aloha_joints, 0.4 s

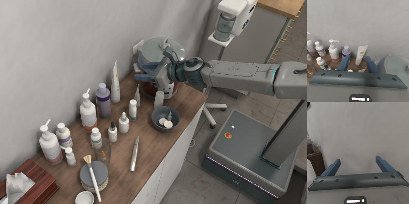R joints 15 42 65 -52 59 -102, 663 -486 299, 73 68 -7, 68 -72 17, 110. L joints -26 71 93 -7 -8 -93, 539 644 260, 89 8 -45, 14 -98 10, 51. Torso joints 945. Camera 168 1249 896, 30 -59 -74, -83 -54 9
[-0.458, 1.234, 1.630, -0.123, -0.144, -1.630, 0.46, 0.262, 0.731, 1.136, -0.910, 1.027, -1.782, 1.00, 0.945]

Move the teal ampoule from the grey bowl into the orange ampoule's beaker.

[-0.554, 1.136, 1.771, -0.116, -0.569, -1.587, 0.46, 0.261, 0.731, 1.136, -0.910, 1.027, -1.782, 1.00, 0.945]
